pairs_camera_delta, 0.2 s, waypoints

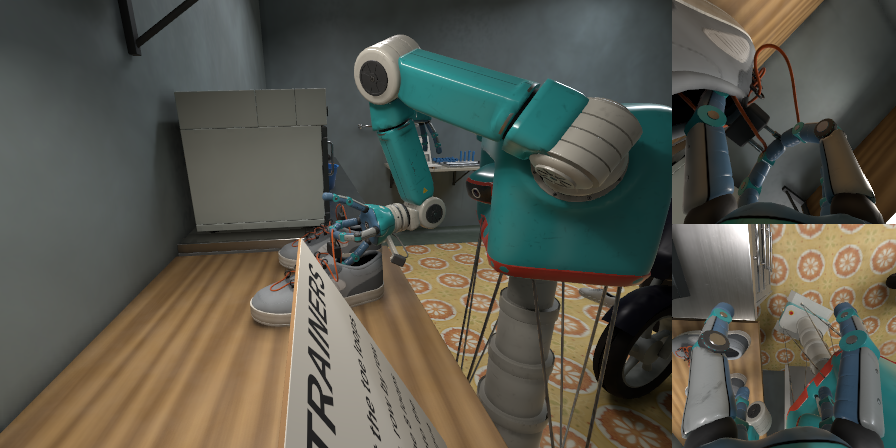R 232 -220 961, 2 96 29, 78 16 -61, 126, tips 0 -73 123, 73 0 123, 0 73 123, -73 0 123. L -7 21 630, -91 24 -33, 39 27 -88, 0, tips 0 5 111, 76 0 122, 0 -7 111, -76 0 122. Base. Camera 364, -3 -95 -30

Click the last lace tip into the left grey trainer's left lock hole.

R: position x=+0 y=+0 z=+0 thumb thumb_x=+0 thumb_y=+0 thumb_z=+0 index index_x=+0 index_y=+0 index_z=+0 middle middle_x=+0 middle_y=+0 middle_z=+0 ring ring_x=+0 ring_y=+0 ring_z=+0 | L: position x=+1 y=+7 z=+3 rotation rx=-0.4 ry=+0.2 rz=-0.4 thumb thumb_x=+0 thumb_y=-16 thumb_z=-16 index index_x=+0 index_y=+0 index_z=+0 middle middle_x=+0 middle_y=+25 middle_z=-26 ring ring_x=-1 ring_y=+0 ring_z=-1 | base forward=+0 left=+0 turn_left=+0.0
